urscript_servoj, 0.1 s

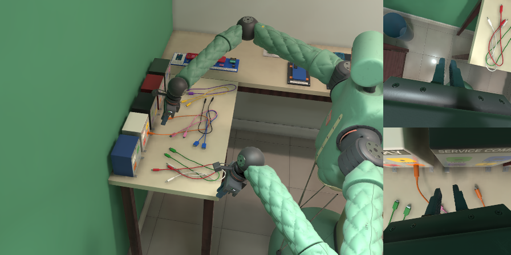R joints 96 37 -103 99 -103 68 -126, 871 -115 63, 33 6 -94, 20 -98 0, 26. L joints 113 84 -102 141 -101 81 -123, 555 376 200, 43 -1 -90, -2 -100 0, 12. Torso joints 564. Base. Camera 519 1299 1366, 11 -72 -68, -99 -16 1
servoj([1.6734, 0.6488, -1.8003, 1.7208, -1.7971, 1.1788, -2.2006]) # right
rq_move(196) # right
servoj([1.9779, 1.4618, -1.7847, 2.4654, -1.7695, 1.4086, -2.1422]) # left
rq_move(228) # left
set_torso([0.564])
set_base([0.000, 0.000, 0.0000])

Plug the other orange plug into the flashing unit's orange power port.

servoj([1.6740, 0.7437, -1.8136, 1.7622, -1.7695, 1.1169, -2.4016]) # right
servoj([1.9775, 1.4640, -1.7850, 2.4640, -1.7691, 1.4079, -2.1450]) # left
